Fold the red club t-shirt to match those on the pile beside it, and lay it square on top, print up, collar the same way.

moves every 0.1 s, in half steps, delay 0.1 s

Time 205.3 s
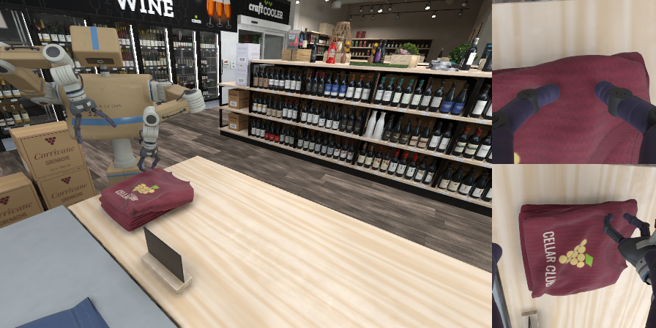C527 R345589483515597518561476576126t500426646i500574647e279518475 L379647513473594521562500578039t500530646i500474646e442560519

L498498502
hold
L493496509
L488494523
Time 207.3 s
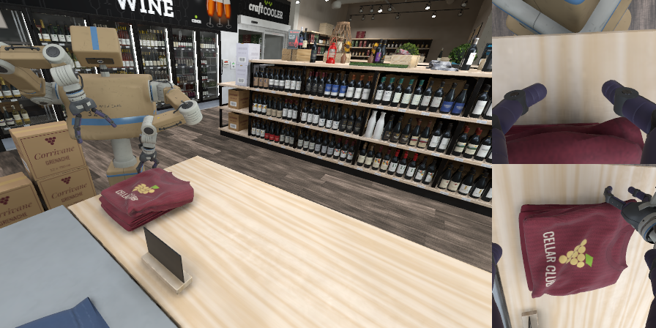C527 R345589483515597518561476576126t500426646i500574647e279518476 L371660527473594522562500578050t500534646i500467646e438573517

L498516502
L500506502
Le500494498
hold
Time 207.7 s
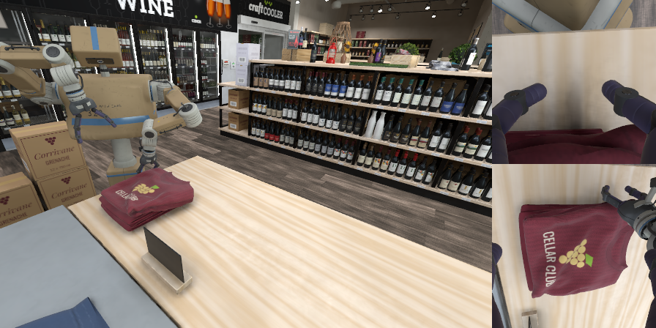C527 R345589483515597518561476576126t500426646i500574647e279518475 L371664527473594522562500578050t500534646i500467646e438576518

hold
hold
L500496500
L504496496
L506496495
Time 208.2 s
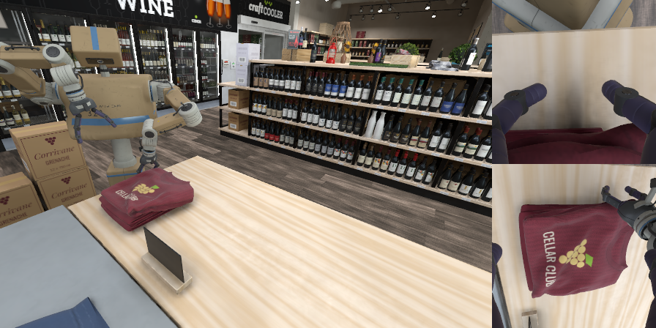C527 R345589483515597518561476576126t500426646i500574647e279518476 L371663527473594521562500578050t500534646i500467646e437575517

L507496493
L506496495
L506496495
L508496495
